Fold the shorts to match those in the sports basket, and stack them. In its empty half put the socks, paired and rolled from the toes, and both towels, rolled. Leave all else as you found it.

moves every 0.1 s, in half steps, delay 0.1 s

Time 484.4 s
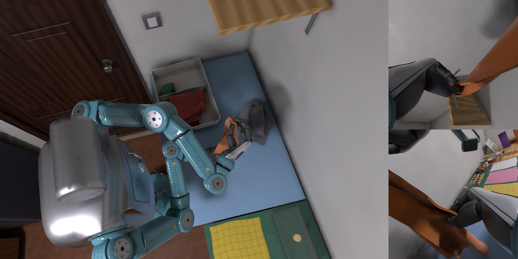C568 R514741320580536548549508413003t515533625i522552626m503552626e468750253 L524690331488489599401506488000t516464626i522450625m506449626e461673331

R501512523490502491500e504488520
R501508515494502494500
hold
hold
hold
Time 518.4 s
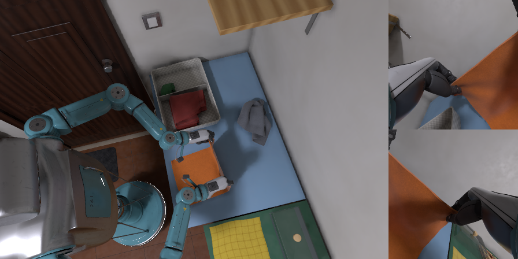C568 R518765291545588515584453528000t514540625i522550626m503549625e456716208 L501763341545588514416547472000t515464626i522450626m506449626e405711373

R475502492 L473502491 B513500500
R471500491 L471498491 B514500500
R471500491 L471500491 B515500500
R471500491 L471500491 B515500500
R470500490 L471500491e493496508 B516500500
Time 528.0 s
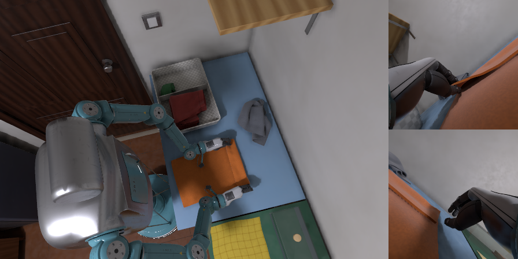C568 R545803288571567524563425521016t515531624i521562625m504562625e481741219 L526804349573564524439577479000t515464625i522450626m506449626e436743367

L502496501t500496497i499496499m498494498
L502496501t500505499i499487501m499489500
L504496501t500506499i499486500m499490500
Lt500508500i499490499
L502498501t500503500i499497499m500498500
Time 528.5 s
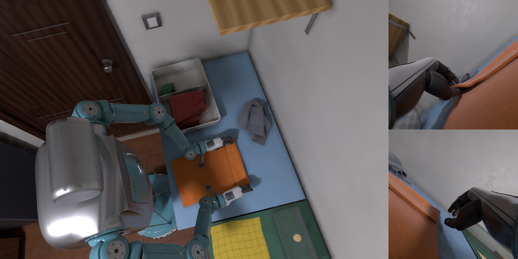C568 R545803288571567524563425521016t515531624i521562625m504562625e481741219 L526804349573564524439577479014t515467624i522438626m504438625e436743367

Li500501500
hold
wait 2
L498500506
L494500511499500502500
L493498517
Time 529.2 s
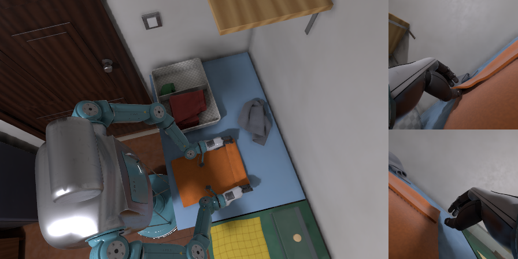C568 R545803288571567524563425521016t515531624i521562625m504562625e481741219 L526803350573564524439577479017t515469624i521437625m504437625e436743367

L493498523499500502500
L493498523499500502500e499488523
L492500525499500502500
L490500524499500502500
L490498524499500502500
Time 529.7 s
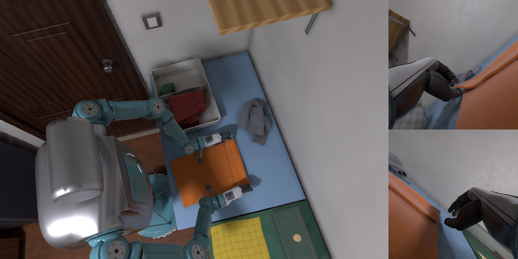C568 R545803288571567524563425521016t515531624i521562625m504562625e481741219 L524803356571566524438575479017t515469624i521437625m504437625e435741373

L492498518499500502500
L496500513
L498500506
hold
hold
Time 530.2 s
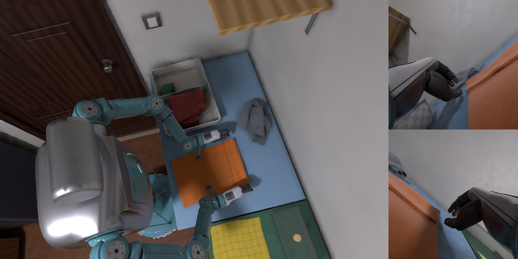C568 R545803288571567524563425521016t515531624i521562625m504562625e481741219 L522803359571567524437575479017t515469624i521437625m504437625e433739377

R500492500498500508500t500497500i500503500m500504500 L501494503498500508500t500503500i500497500m500497500
R501484503495500515500t500492500i500508500m500508500 L504486501495500515500t500508500i500492500m500492500
R503474505493500523500 L505474497493500523500
R502472507490498530500 L506470494490500530500e512452535
R503470509490498532500 L509470492489502534500e517448531
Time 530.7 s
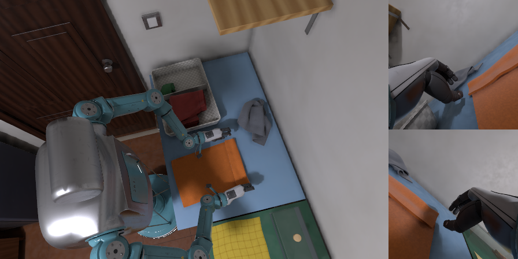C568 R545800289562576521572435524030t515524624i521569625m504569625e483738216 L523800359562576521428565476030t515476624i521430625m504430625e434735381

R503476511489500534500 L511476493489502534500e518452523
R504482514489500534500 L511484493490500532500e519460512
R504488514490500532500 L511490491490500532500
R503494516490500532500 L511494487489500534500
R503498518489500534500e523462526 L513496487489500534500
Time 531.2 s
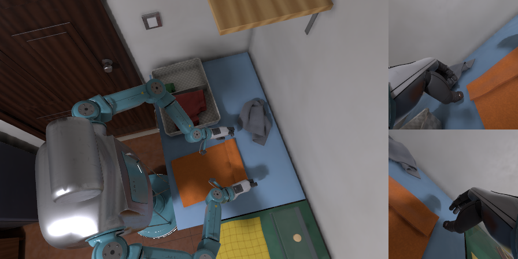C568 R544796292536592512587462530032t515523624i521570625m504570625e490727215 L524796357536592512412538471032t515477624i521429625m504429625e438724386

R504500520489500534500e523460535 L515498486489500534500
R503500522489500534500 L516500482489500534500
R503502524489500534500 L517502480490500532500
R503504524489500534500 L519504479490500532500
R503506528490500532500 L520506477489500534500
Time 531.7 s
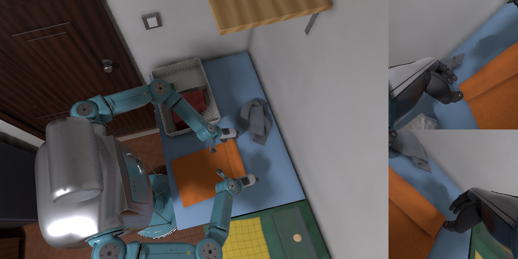C568 R544796297504600501595496532032t515523624i521570625m504570625e495717227 L528796351504600502405504469032t515477624i521429625m504429625e448716379

R503508528490500532500 L521508475490500532500
R502506526491500527500 L517508478491500527500
R500506519494500519500 L512508483494500519500
R499504510497500510500 L506504489497500510500
hold
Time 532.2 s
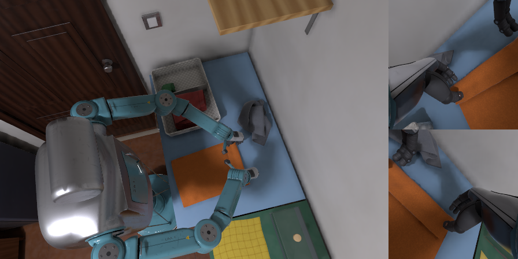C568 R544798303484599495593517532032t515523624i521570625m504570625e495717239 L531798346484598495406483469032t515477624i521429625m504429625e453716367

L500500500500500500500
hold
hold
R503506499 L504506501
R503512499500502500500 L506512502
R504518501 L508518502
